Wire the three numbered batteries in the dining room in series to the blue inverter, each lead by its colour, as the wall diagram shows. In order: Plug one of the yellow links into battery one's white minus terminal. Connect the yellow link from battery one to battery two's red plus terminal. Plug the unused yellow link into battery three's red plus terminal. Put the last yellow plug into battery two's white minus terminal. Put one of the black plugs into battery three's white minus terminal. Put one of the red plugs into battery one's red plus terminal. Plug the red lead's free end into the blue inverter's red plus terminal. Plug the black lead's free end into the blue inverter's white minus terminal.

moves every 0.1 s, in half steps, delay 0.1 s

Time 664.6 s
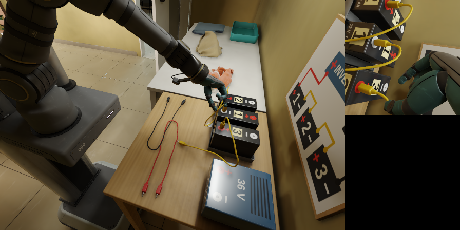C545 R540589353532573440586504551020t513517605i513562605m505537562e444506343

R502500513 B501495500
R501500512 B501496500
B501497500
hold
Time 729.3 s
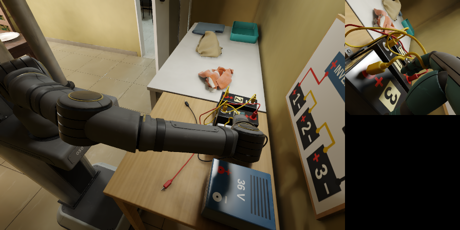C545 R554604336528593523526470592081t513490603i518581605m504590605e460555304

R503532511i500497501
R502530510i500497501
R501526507
R502520505
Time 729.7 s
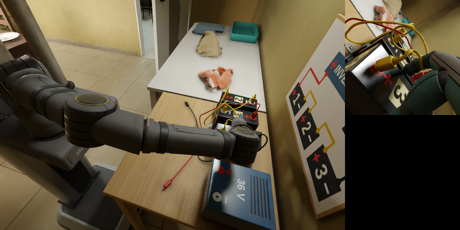C545 R555609338528593523527469591081t513490603i518578606m504590605e461558305

R501512503i500499500
hold
Ri499500500
Ri500501500
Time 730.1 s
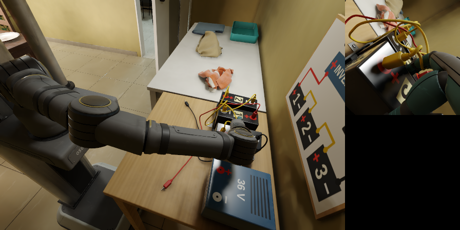C545 R555611339528593523527469591081t513490603i517577607m504590605e462559306

hold
Rt500503501i500500501m500498501
Rt500510502i500502500m500494501
Rt500510501i501504499
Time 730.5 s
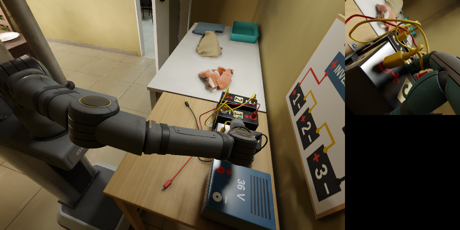C545 R555612339528593523527469591081t513490603i517579607m504590605e461559306

Ri501505499
Rt500505500i501505499m500496500
Rt500505500m500496500
Rt500506500i500503499
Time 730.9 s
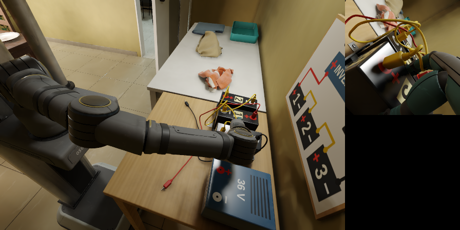C545 R555611339528593523527469591071t513500604i518584606m504584606e461559306

Rt500506500m500496500
Rt499500500m500496500
Rm500496500
Rm500496500
